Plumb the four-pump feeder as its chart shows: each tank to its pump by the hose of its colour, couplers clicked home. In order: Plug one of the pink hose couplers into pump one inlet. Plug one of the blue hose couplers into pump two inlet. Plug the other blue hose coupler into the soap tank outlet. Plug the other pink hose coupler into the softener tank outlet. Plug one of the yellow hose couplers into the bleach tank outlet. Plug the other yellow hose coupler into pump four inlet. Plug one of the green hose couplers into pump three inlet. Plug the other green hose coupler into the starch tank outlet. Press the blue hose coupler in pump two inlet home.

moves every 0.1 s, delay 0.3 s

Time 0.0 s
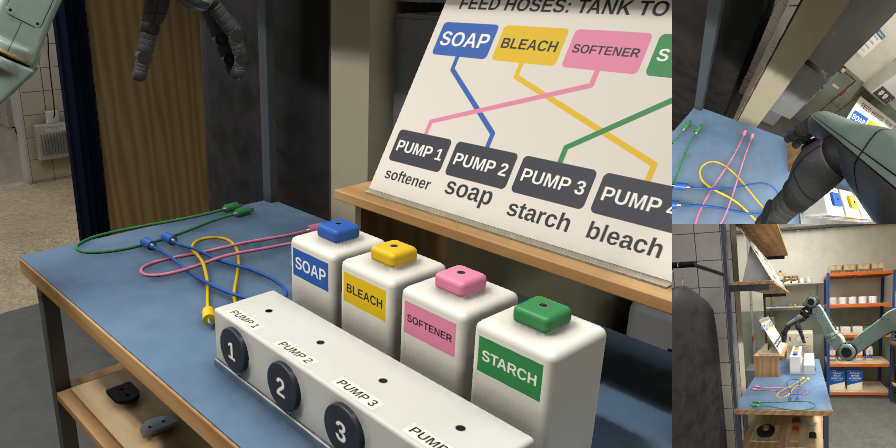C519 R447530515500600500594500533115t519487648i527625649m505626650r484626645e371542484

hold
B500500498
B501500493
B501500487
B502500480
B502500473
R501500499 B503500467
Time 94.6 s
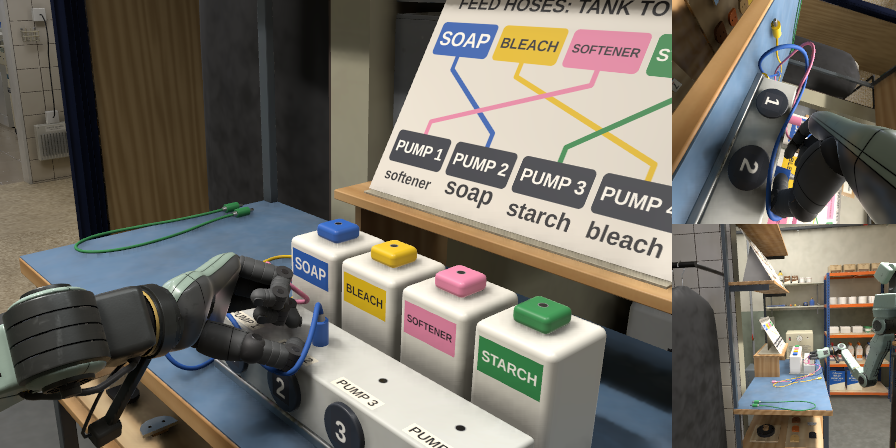C519 R493587416593534516488486598016t523531629i523580630m508553590r486548580e376606409

R475493500503501504500t500501500
R478490510505502510500t498503500
R478488519509503516500
R482488526511505519500
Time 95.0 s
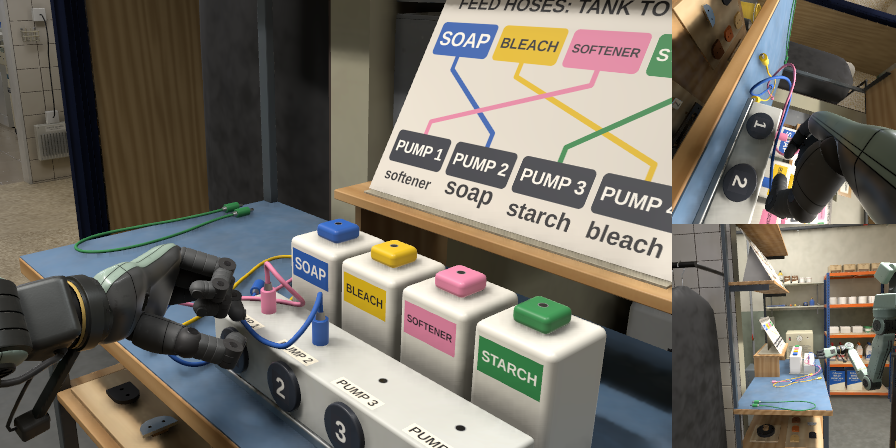C519 R477584414592535516489484598017t524530629i523580630m508553590r486548580e368609411

R487490532512507521500
R492493535512509522500
R496495536512510522500
R498496535512511521500
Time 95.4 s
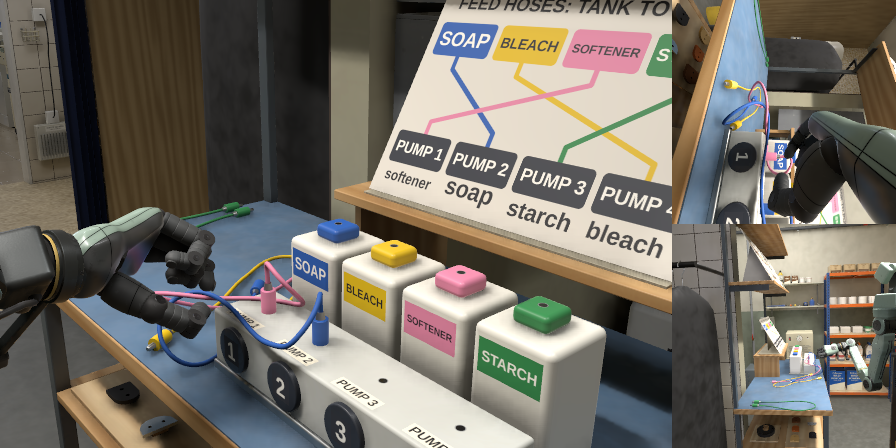C519 R469580421584551516499472596014t522533629i523580630m508553590r486548580e366609413

R500498535512512520500
R501501535512513519500
R503502534512514519500
R504503533511515519500
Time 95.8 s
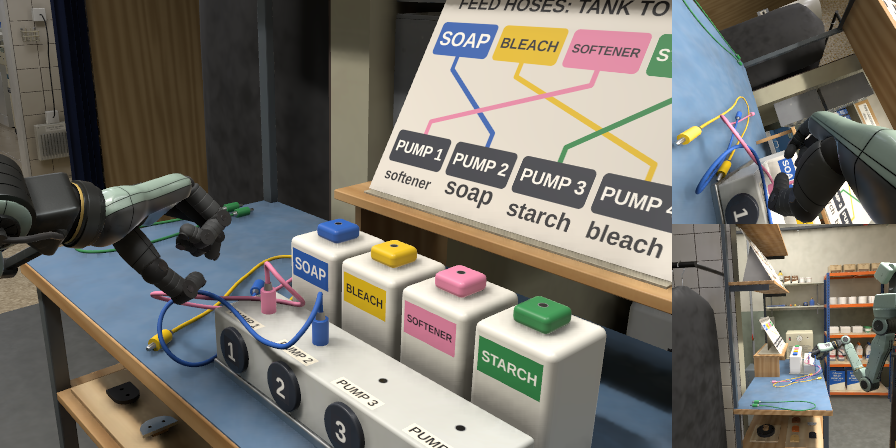C519 R466579439563576516529458586014t522533629i523580630m508553590r486548580e369609417

R504505532511516518500
R505507531510517517500
R505508530510517517500
R505510529510518516500
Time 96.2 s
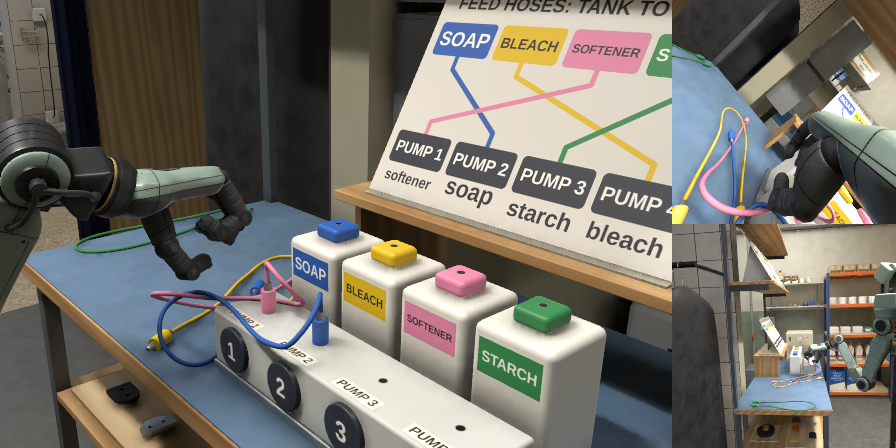C519 R467580454542589518560458568014t522533629i523580630m508553590r486548580e374608422

R506512528510519516500
R506513528510519515500
R506515527509520514500
R506518525509520513500
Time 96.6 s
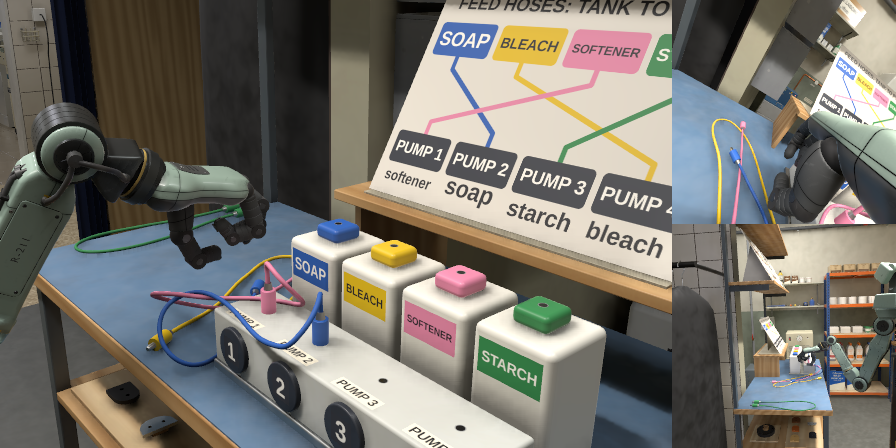C519 R468585467523594524585468542014t522533629i523580630m508553590r486548580e377607428

R506519522508520512500
R504519517507518509500
R503518513506514506500
R502516508504509504500
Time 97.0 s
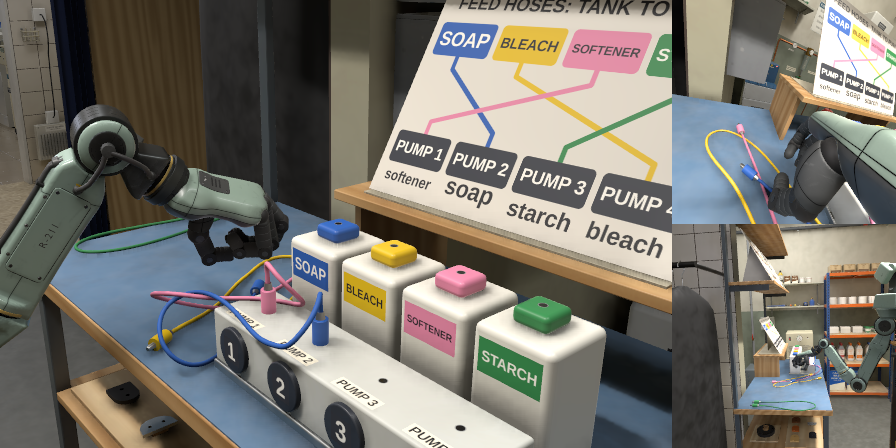C519 R470591478512594531597483514014t522533629i523580630m508553590r486548580e378606435

R501513504502505502500
R500507501
R500502500500501500500
hold
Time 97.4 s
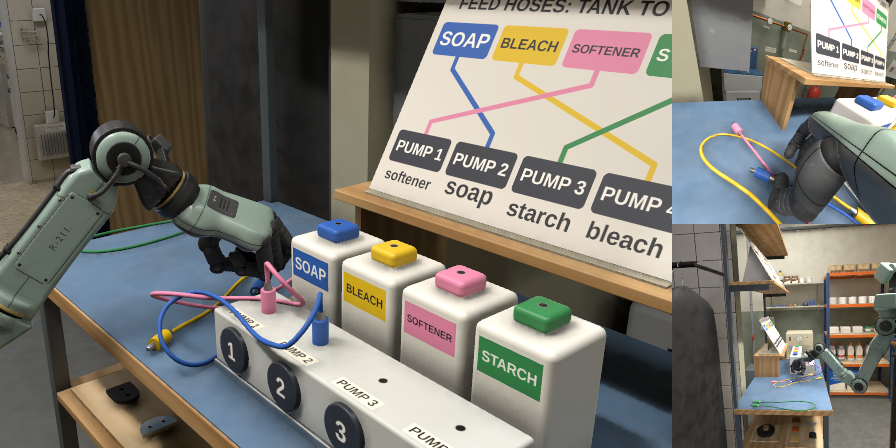C519 R472599484509592537599494491014t522533629i523580630m508553590r486548580e377606437

hold
R499501505
R499503509
R499506510501500500500
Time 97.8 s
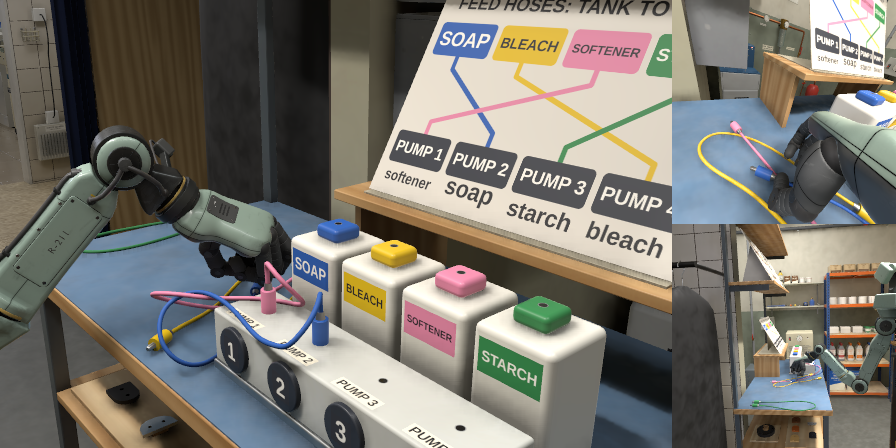C519 R472601485509592538599494489014t522533629i523580630m508553590r486548580e375607437

R499508510
R499511510
R499513509
R499514506
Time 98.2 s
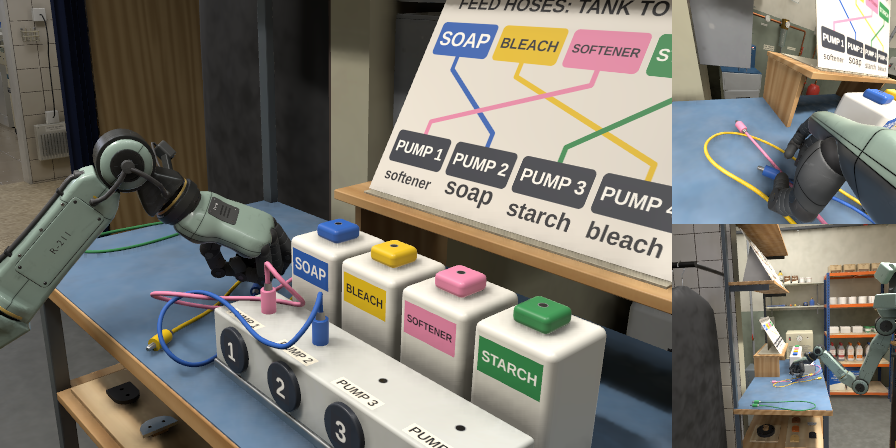C519 R472602488509592538599495489014t522533629i523580630m508553590r486548580e375607438

R499513502
R497508500
R495503500
R494503501
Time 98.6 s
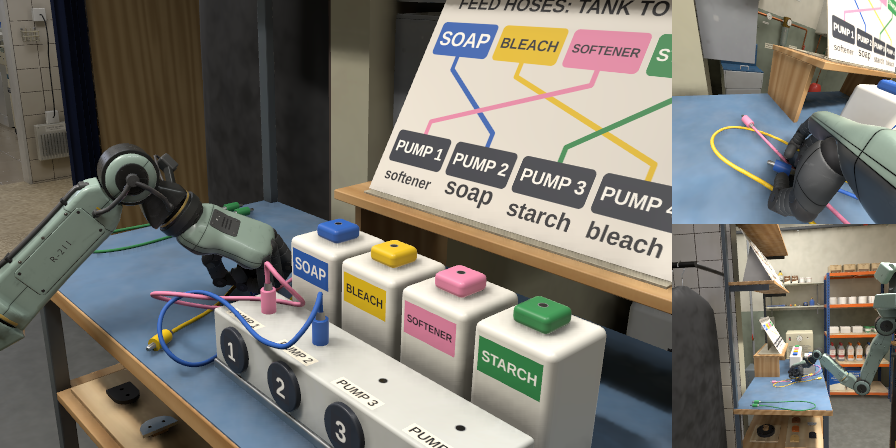C519 R471607492509592538599495489014t522533629i523580630m508553590r486548580e372608438

R494504501
R494504500
R495504500
hold
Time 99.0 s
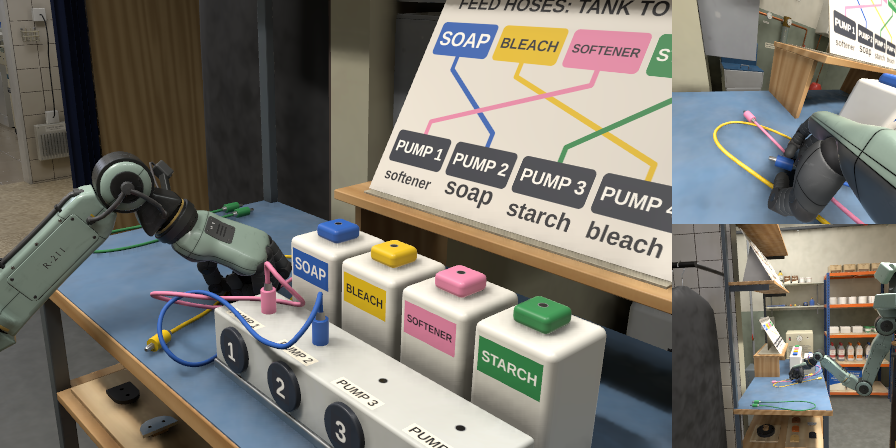C519 R469610492509592538599495489014t522533629i523580630m508553590r486548580e370609437

hold
Ri500498500
Rt499502501i500495501
hold
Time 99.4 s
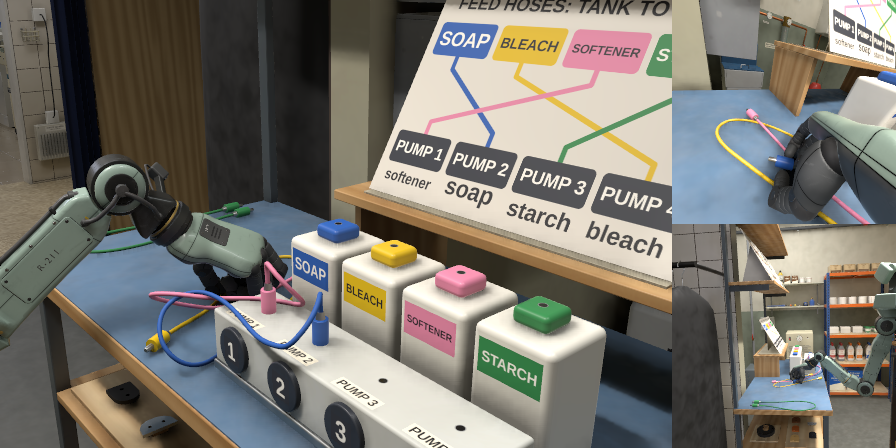C519 R468611492509592538599494489012t523535628i523580630m508553590r486548580e368609437

Rt499503500i500495500
Ri501494499
hold
Rt500502501i501495500
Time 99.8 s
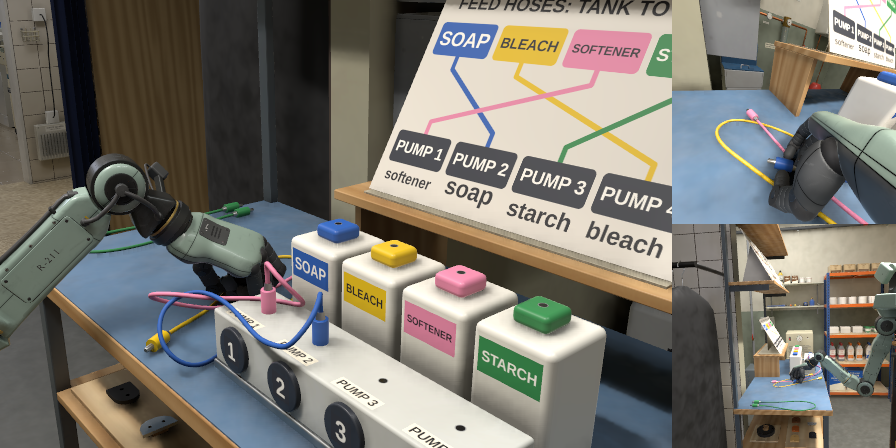C519 R468610492510592538599494489009t523536629i523577631m508553590r486548580e368609437

Ri500495500
Rt500501499i501497499
Rt501511495i502488494m500500497r500500497
Rt502520490i504481489m500499496r500500496
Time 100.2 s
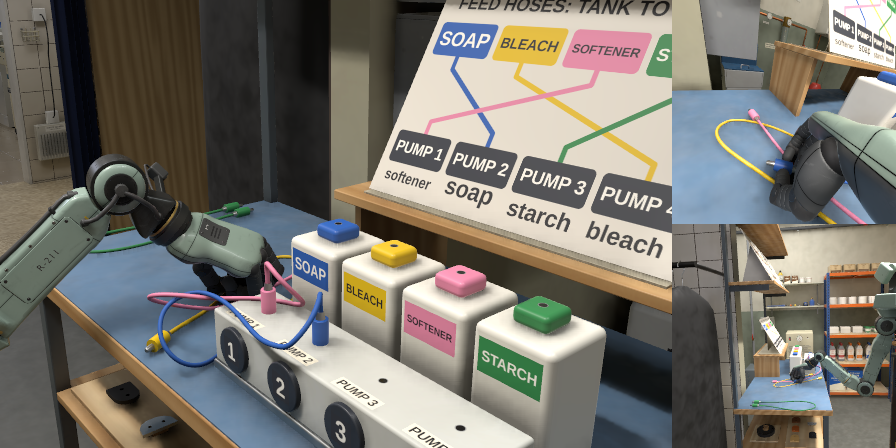C519 R468611492510592538599494489005t523538629i524572631m508553590r486548580e368609437

Rt502522489i504480488
Ri504480488m500500496r500500497
R500500501i504479488m500500496r500500497
R500496501m500500496r500500497
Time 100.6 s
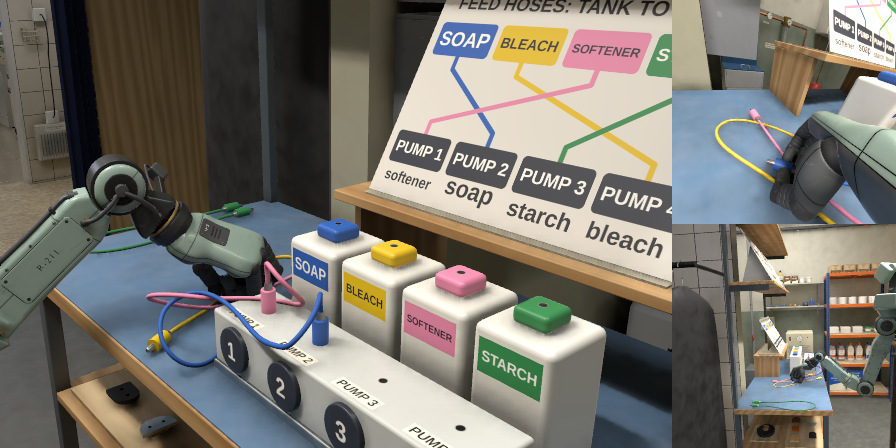C519 R468611492510592538599494489003t523540628i524570630m508553587r486549577e368609437

R500490501t502522488m500500496r500501497
R500486500i504478486m500500496r500501497
R500485500
R500487500t501523487m500501497r500501497
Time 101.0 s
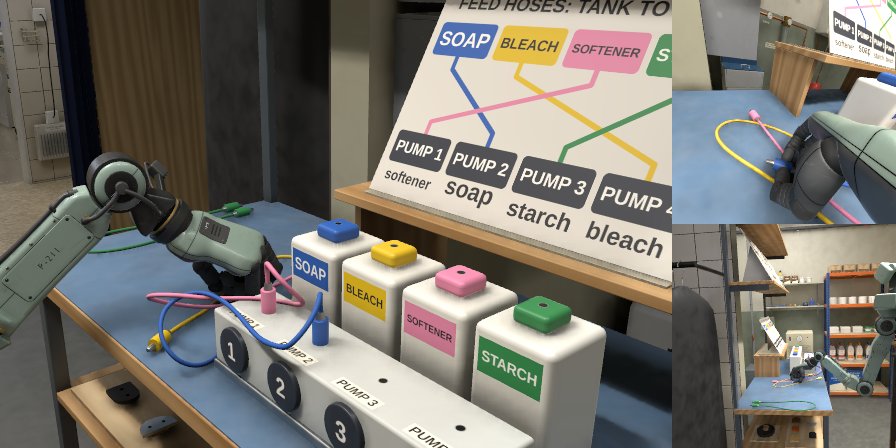C519 R467610492509592538599495489002t524540629i525570631m508552582r486549573e368609437

R500491500
hold
Rm500501499r500501498
hold
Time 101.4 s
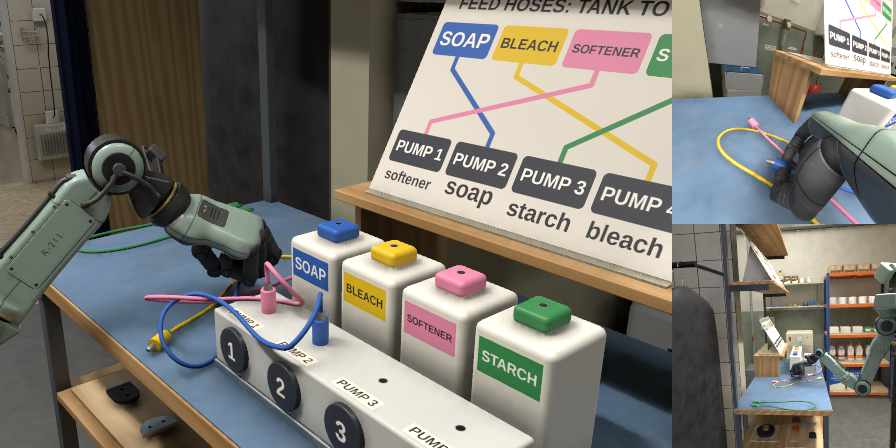C519 R467604492509592538599494489002t524540629i524570631m508552578r486550570e371608438

R500499500
R501492499498500499500
R503482497496499498500
R507473494490496495500
R512466489484494492500
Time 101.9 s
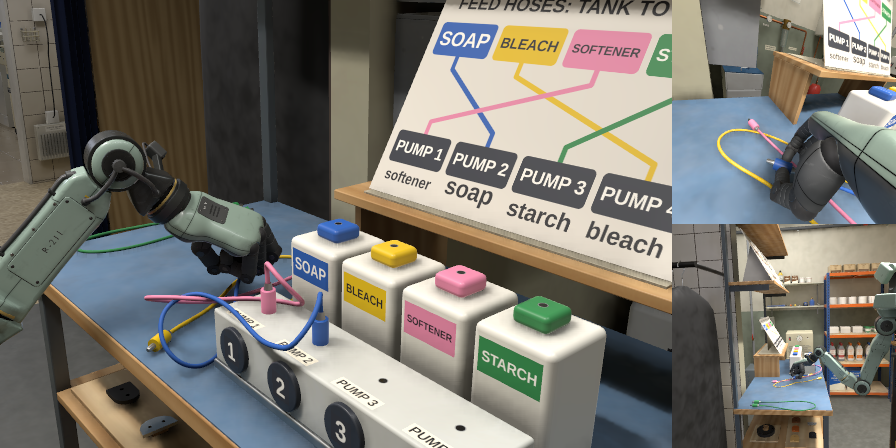C519 R467603492509592538599495489002t524540629i524570631m508554576r486551567e372608439

R516465485480493490500
R518467483478493490500
R518470482477493490500
R519472482477493491500
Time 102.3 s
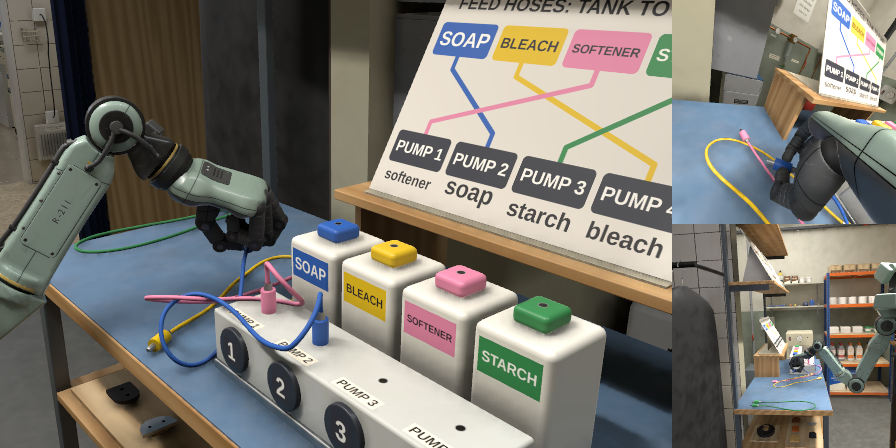C519 R472590487517596522599484498002t524540629i524570631m508554576r486551567e379605443

R519474481476493491500
R519476481476493492500
R518477481476494492500
R519478480476494492500
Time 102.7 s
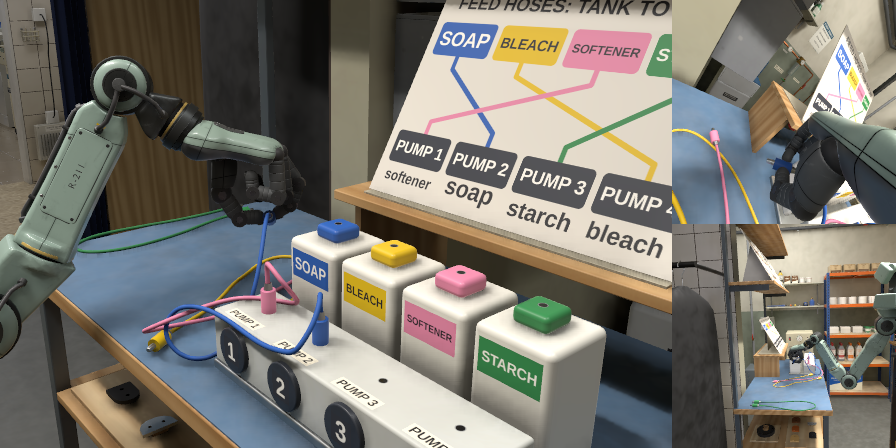C519 R481577478530595490595472517002t524540629i524570631m508554576r486551567e389599449

R518480480476494492500
R518480480476494493500
R518483480475494493500
R518486480475495493500
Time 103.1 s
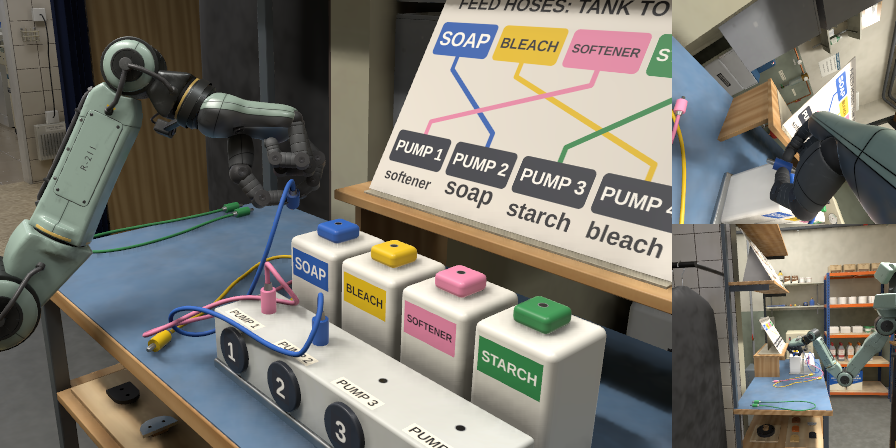C519 R490566468542582461589472537002t524540629i524570631m508554576r486551567e394595451

R516489482476496494500
R515492483477497495500
R512498486479497495500
R509504489483498496500
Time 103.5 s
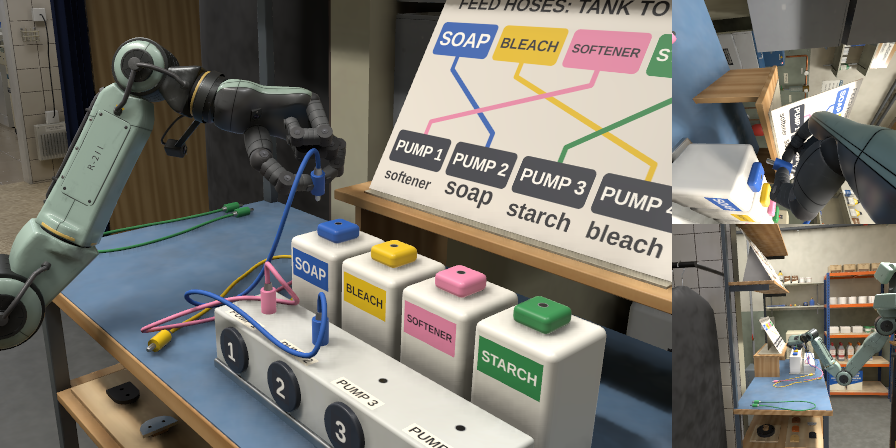C519 R498558458553558438583481553002t524540629i524570631m508554576r486551567e396594451

R505508493489499497500
R502509497494499498500
R501507499
hold
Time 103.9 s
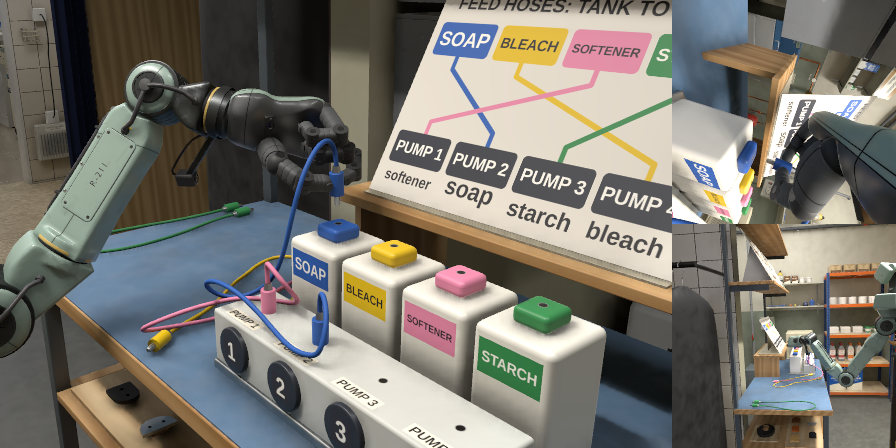C519 R503556452558537427580491559002t524540629i524570631m508554576r486551567e394597449

hold
hold
R499503501501500503500
R499506501501500505500
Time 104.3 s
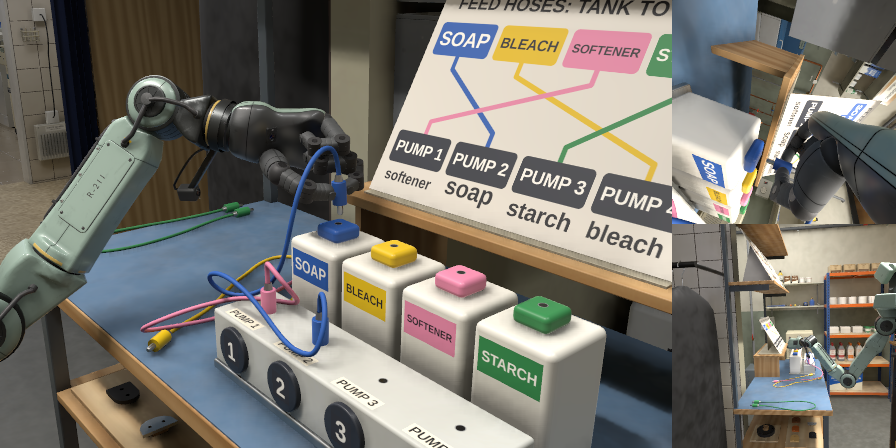C519 R504559451559532426579493561002t524540629i524570631m508554576r486551567e391598447

R500507500501500504500
R500506500
R500506500
R500506500
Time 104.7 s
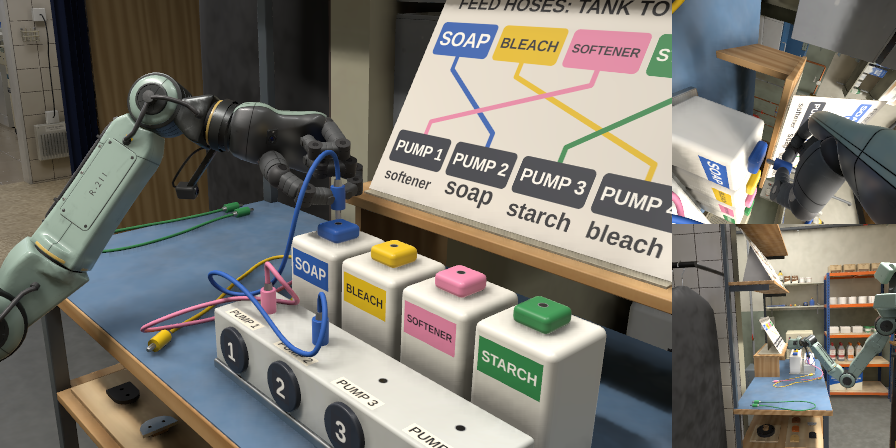C519 R503561451558535426580496560002t524540629i524570631m508554576r486551567e392598447

R500507500501500499500
R499509500502500498500
R499510499502500497500
R500510499503500497500
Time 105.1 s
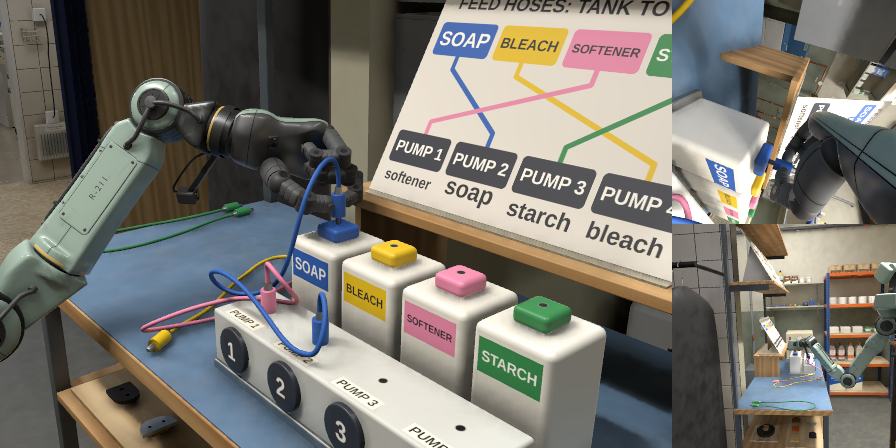C519 R503563451558536426580496560002t523540629i524570631m508554576r486551567e391598447

R500512499503500497500
R500513499502500498500
R501513499501500499500
R501514499501500499500
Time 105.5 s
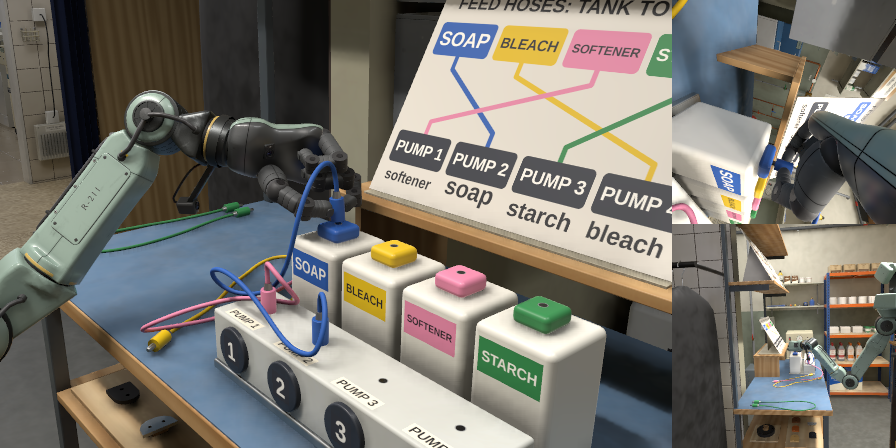C519 R503564451559535428579490560002t522541629i524570631m508554576r486551567e388600445

R501514499501500499500
R501514499501500500500
R501514499
hold
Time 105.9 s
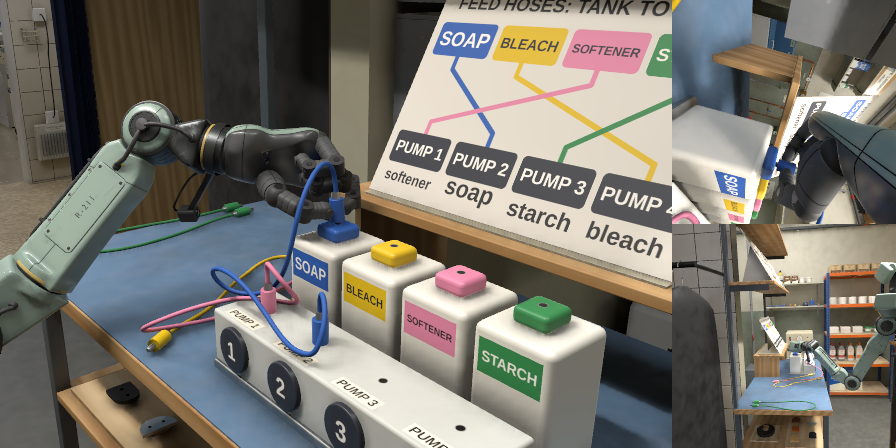C519 R503566451561535429579484560002t518542628i524571632m508554576r486551567e386602444

R502512499499500501500
hold
hold
R501509499500500501500
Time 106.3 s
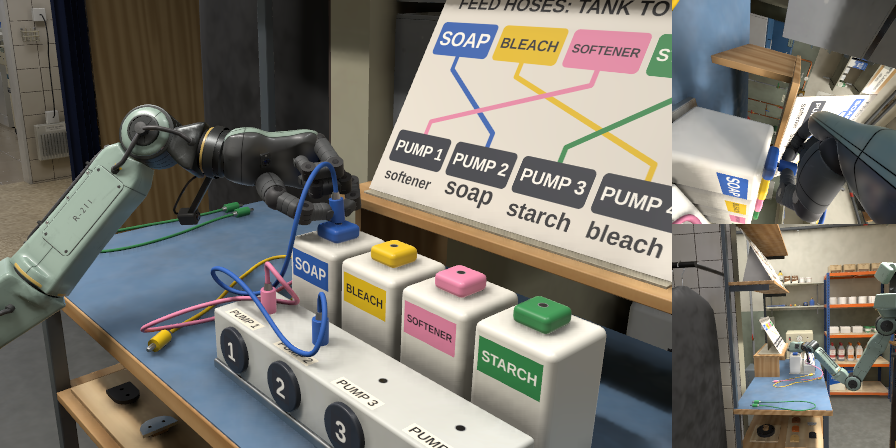C519 R503566451562535429578482559001t517542628i524571632m508554576r486551567e385602444

R500505500
R500502500
R500501500500500500500t506516492i504482489
R499501500t501506498i501493497
Rt499500500i500501500
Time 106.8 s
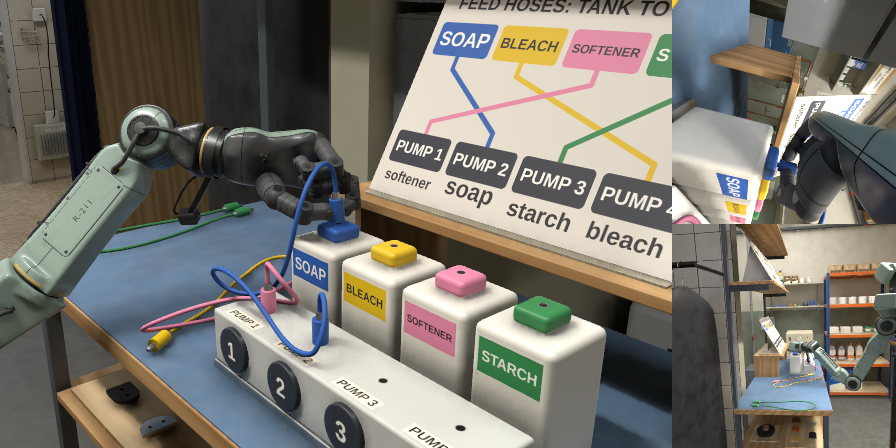C519 R503566451562536430578482559001t517542628i524571632m508554576r486551567e385602444

Rt499499500
Ri500501500
Rt500498499
Rt500497499i500502499
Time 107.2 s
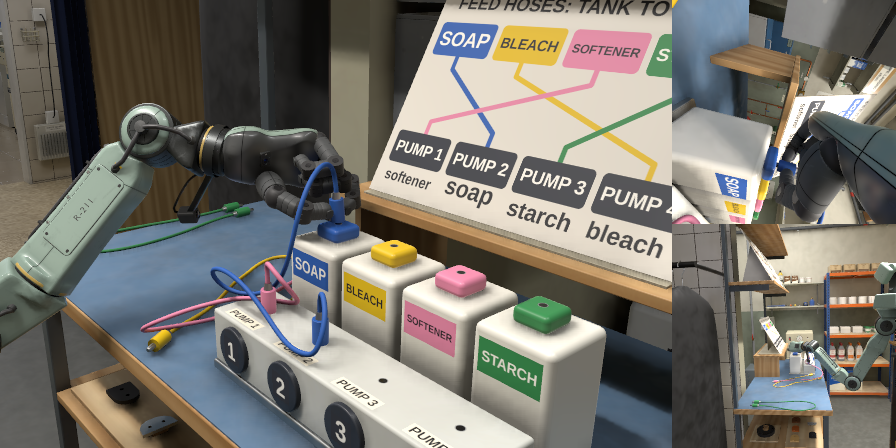C519 R503566451562536430578482559002t517542628i524572632m508554576r486551567e385602444

R500500500t502493501i499507499m500499504r500499504
Rt503495501i499507498m500500507r500497507
Rt504497501i499504499m500500507r500498509
R500498500499500501500t503499500i500500499m500500507r500499507
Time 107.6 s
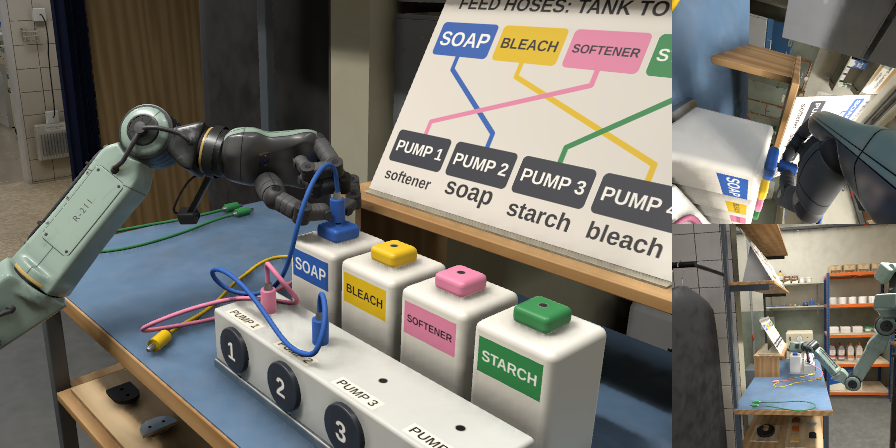C519 R502566451562536430578482559005t516540627i524574632m508554576r486551567e385602444

R501491499496500505500t502500500i500498500m500499506r500500505
R502484499493500508500m500499505r500500503
R503483499493500509500t501500500
R502486499495500508500r500500501
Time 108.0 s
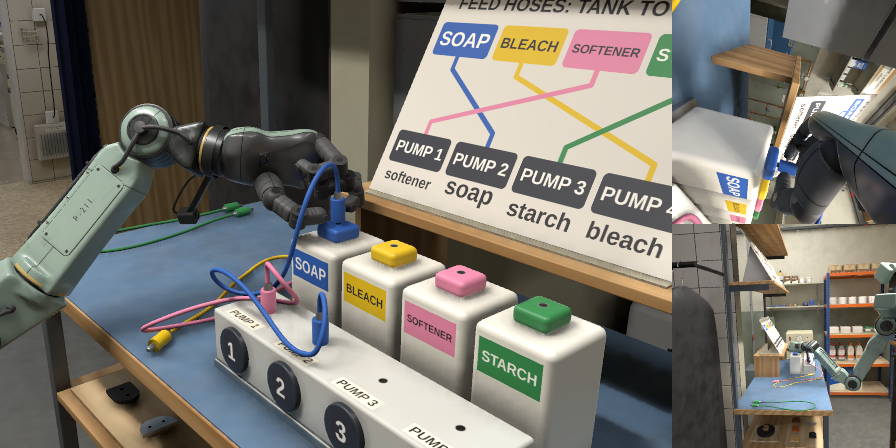C519 R502566451561535429579483560013t520535628i523580631m508553584r486549576e385602444

R501492499497500505500
hold
hold
Rt500501501i500498500
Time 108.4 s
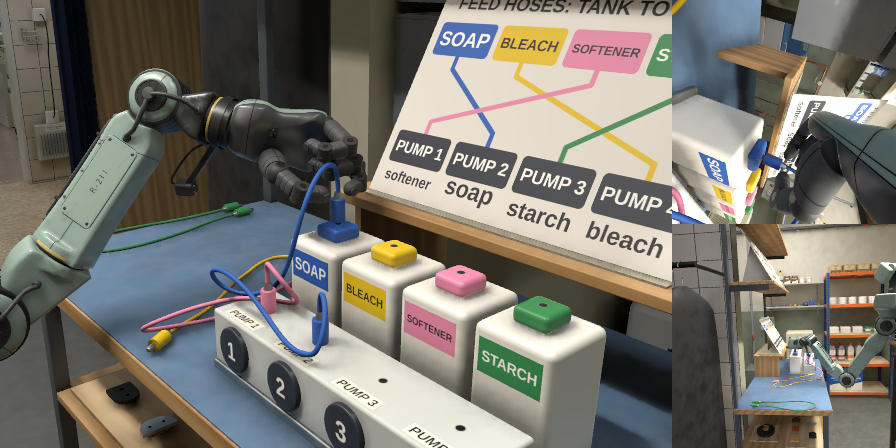C519 R503560450558536426580497561012t522535628i523578631m508552589r486549579e394597448

Rt501504501i501495500
Ri501495500
Rt500504500i501495500
Ri501495500
Ri500495500
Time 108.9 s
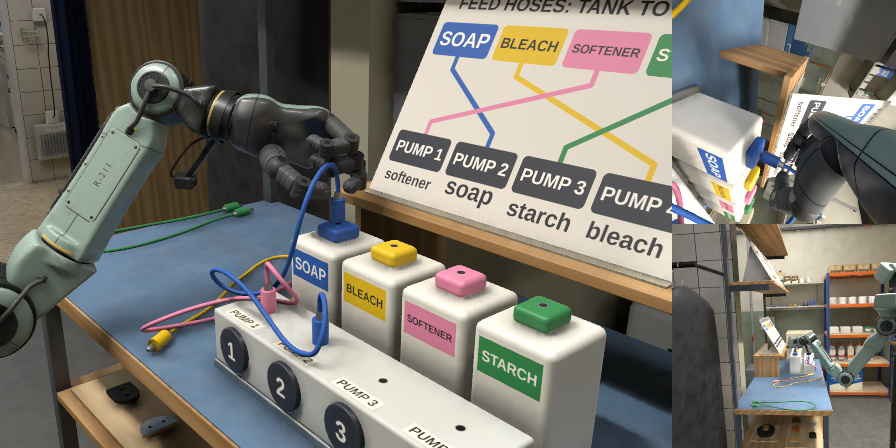C519 R503559450556536426580500561009t522536629i523576631m508552589r486549579e395596448

Rt500502500
Rt500503500
Rt500504500
Rt500501499i500498499
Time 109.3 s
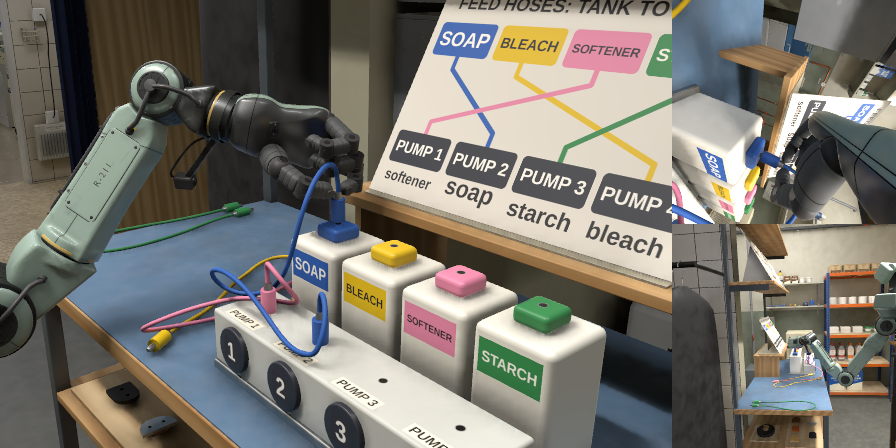C519 R503559450557536426580500561002t522540629i525570631m508552589r486549579e395596448

Rt500504497i501495497m500500498r500500498
R501501500t500500499i500499500m500500501r500500501
R503503500t500501501i500501501r500500501
R502506500501501499500t500501501i500502501
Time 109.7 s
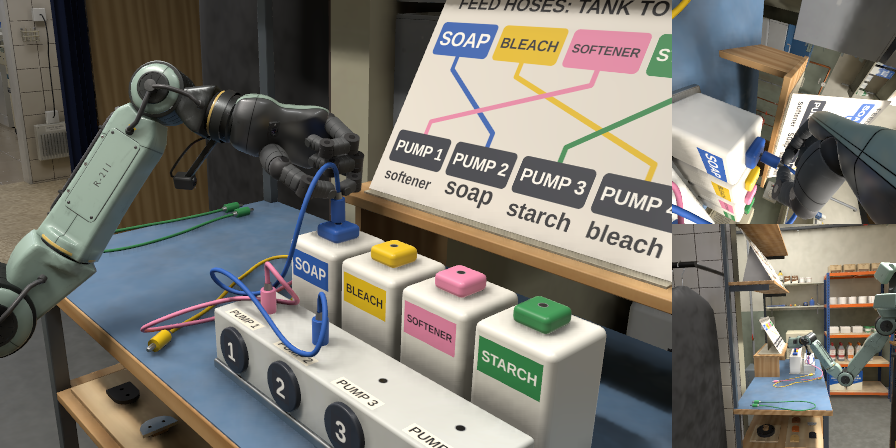C519 R503559450557536426580500561000t522543629i524568631m508552589r486549579e395596448

R500507499502500498500t500502501
R500510500501500498500i500501500
R501512500501500499500
R501514500501500499500
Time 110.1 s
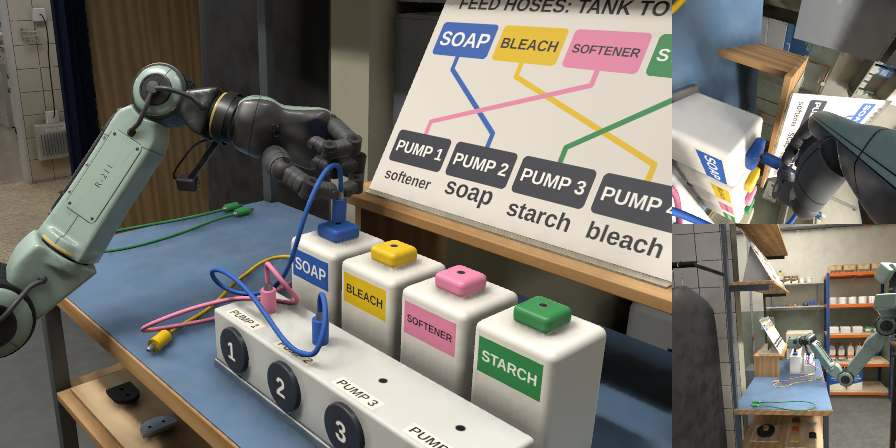C519 R504559450557536426580500560000t522544628i525567631m508552590r486548580e394596448

R501516500501500499500
R501517500t502499501i500498500
R502518500500500502500
R502518500500500502500t503498501i500496500
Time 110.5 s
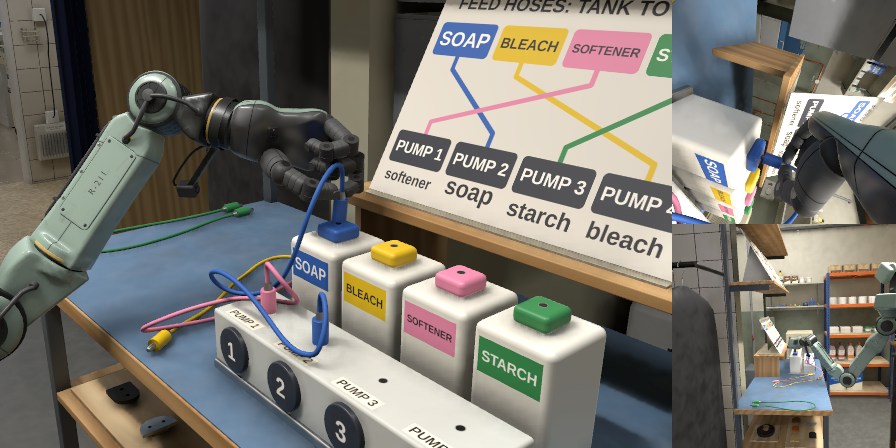C519 R504560450558535427580494560000t521546628i524570631m508552590r486549580e392598447

Rt504498501
hold
Rt505497501i501495499
hold
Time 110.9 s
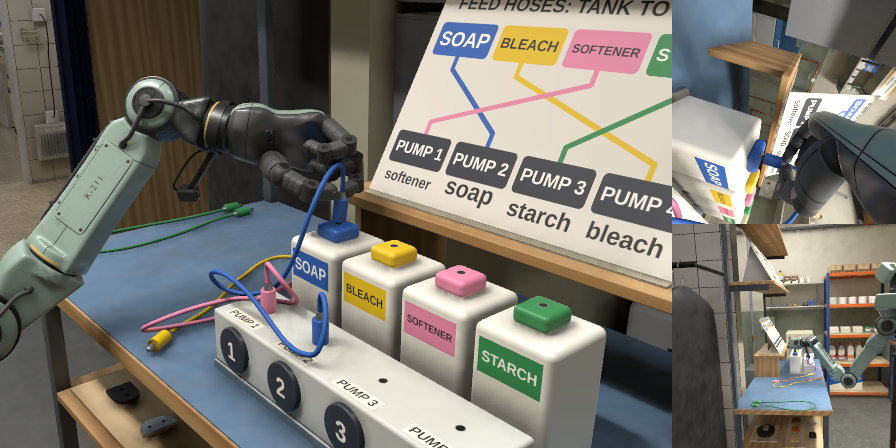C519 R503560450559535427579490560000t520546628i524571631m508552590r486549580e391599446

Rt506497501
Ri501495498
Ri501495498
Rt506498501i501495498
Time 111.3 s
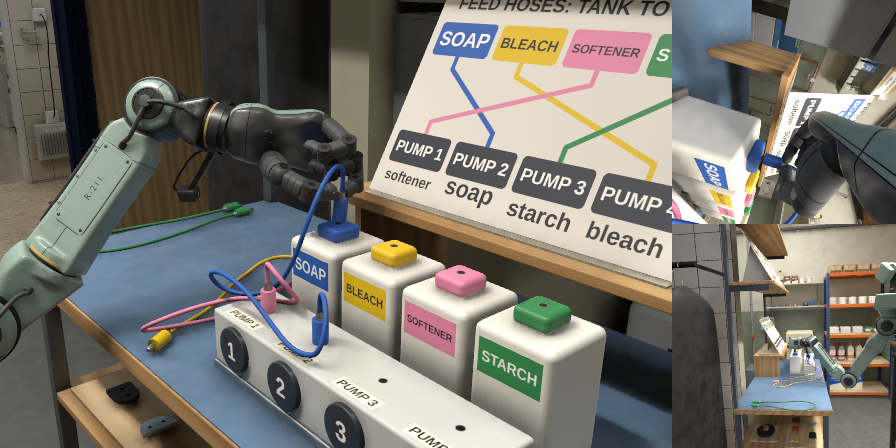C519 R504560450559535427579490560000t520545629i524570631m508552590r486549580e391599446

Rt507498501i501495498
hold
hold
Rt507500501
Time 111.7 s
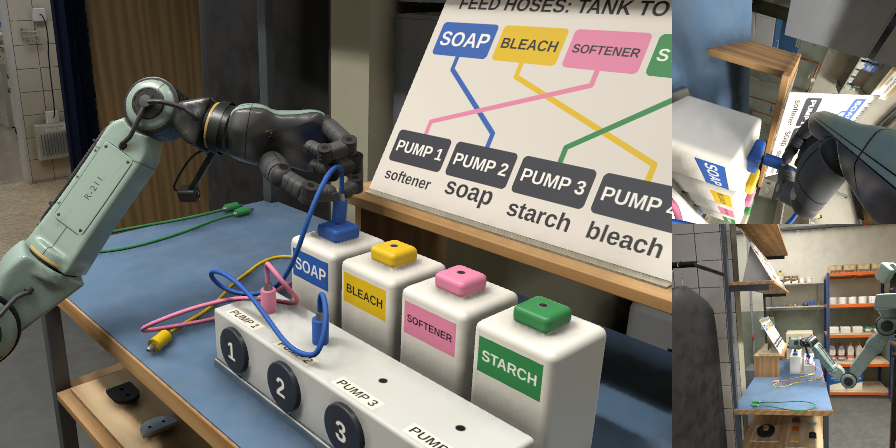C519 R504560450559535427579490560000t521544629i524568631m508552590r486549580e391599446

R502512499
R501507499500500501500
R500502499500500500500
R500499499500501499500t507501501
